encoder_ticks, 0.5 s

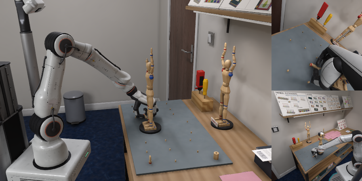R joints -54 12 119 -61 32 73, 450 420 8, 0 0 -100, 96 27 1, 7, tips 25 46 154, 26 87 157, 9 62 106, -14 57 94, -30 55 85. Torso joints 383. Camera 626 -925 697, -16 92 -35, 99 16 -3
1438,2188,3401,1354,2414,2877,7,25,46,154,26,87,157,9,62,106,-14,57,94,-30,55,85,383

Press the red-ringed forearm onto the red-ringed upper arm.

1438,2187,3401,1354,2414,2878,0,25,53,154,27,78,157,9,62,106,-14,57,93,-30,56,84,383
